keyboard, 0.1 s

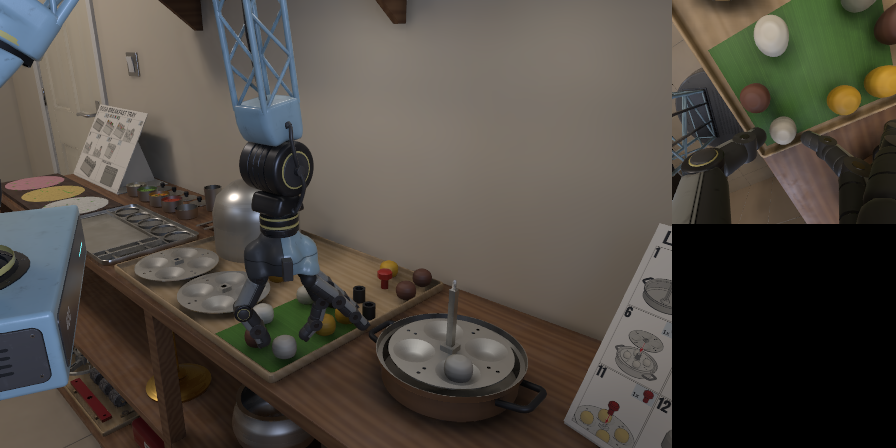R -90 453 751, 0 100 0, 96 0 26, 46, tips 0 -36 176, 30 125 157, 0 33 178, -30 124 157. Camera 1328, 0 34 94, 100 1 0

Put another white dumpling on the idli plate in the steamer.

> f3 x8 thumb 0 2 0 middle 0 -2 0
